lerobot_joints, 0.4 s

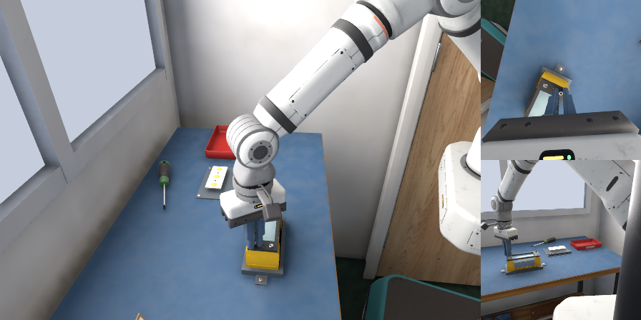R joints -43 45 86 0 49 -95, 510 418 882, 0 -1 -100, 66 75 0, 8. Torso joints 493. Camera 318 852 1371, 38 -76 -54, -90 -43 -3
{"j1.pos": -42.9, "j2.pos": 45.2, "j3.pos": 85.7, "j4.pos": -0.3, "j5.pos": 49.4, "j6.pos": -95.2, "grip.pos": 7, "t1.pos": 493.4}

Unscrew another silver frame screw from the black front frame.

{"j1.pos": -42.9, "j2.pos": 45.3, "j3.pos": 85.6, "j4.pos": -0.2, "j5.pos": 49.5, "j6.pos": -153.6, "grip.pos": 0, "t1.pos": 493.5}
